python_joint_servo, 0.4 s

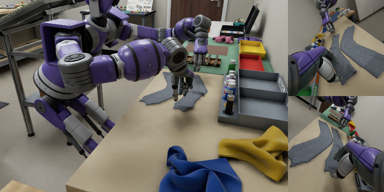R joints 122 55 -81 100 109 -65 -33, 526 -148 60, 0 -1 -100, 26 96 -1, 40, tips 15 19 125, 24 74 126, 6 75 125, -10 40 66. L joints 98 48 -43 91 98 -88 -41, 540 193 62, -1 0 -100, -20 98 0, 39, tips 15 -20 125, 24 -74 126, 6 -74 126, -10 -41 66. Torso joints 299. Base. Camera 665 -950 455, -30 84 -45, 94 33 0
right.servo_j([2.131, 0.963, -1.418, 1.744, 1.903, -1.142, -0.577])
right.gripper.move(0.040)
right.move_thumb(0.015, 0.019, 0.125)
right.move_index(0.024, 0.074, 0.126)
right.move_middle(0.006, 0.075, 0.125)
right.move_ring(-0.010, 0.040, 0.066)
left.servo_j([1.704, 0.846, -0.757, 1.595, 1.704, -1.541, -0.721])
left.gripper.move(0.039)
left.move_thumb(0.015, -0.020, 0.125)
left.move_index(0.024, -0.074, 0.126)
left.move_middle(0.006, -0.074, 0.126)
left.move_ring(-0.010, -0.041, 0.066)
torso.move(0.299)
base.move(0.000, 0.000, 0.000)

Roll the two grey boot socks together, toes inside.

right.servo_j([2.128, 1.024, -1.420, 1.898, 1.839, -1.090, -0.438])
right.move_thumb(0.015, 0.018, 0.124)
right.move_middle(0.006, 0.074, 0.125)
left.servo_j([1.644, 0.921, -0.731, 1.752, 1.705, -1.490, -0.614])
left.move_ring(-0.010, -0.041, 0.065)
